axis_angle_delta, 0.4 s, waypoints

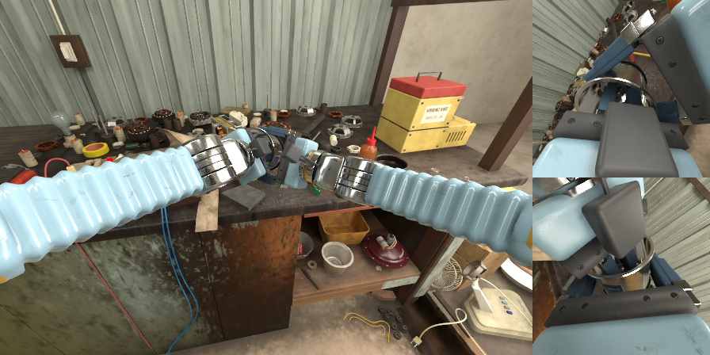R 510 -86 170, 76 65 -9, 38 -32 87, 88. L 523 -97 164, 78 -51 -36, -57 -35 -75, 21. Camera 59 -17 416, 81 -15 -57, -18 -98 0

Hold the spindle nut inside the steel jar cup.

right position: -0.4 0.4 0.3; rotation: 0.54 -0.18 0.82 0.8; gripper: 7.8
left position: 0.6 -0.1 -0.4; rotation: 0.29 0.79 -0.54 6.4; gripper: 1.1
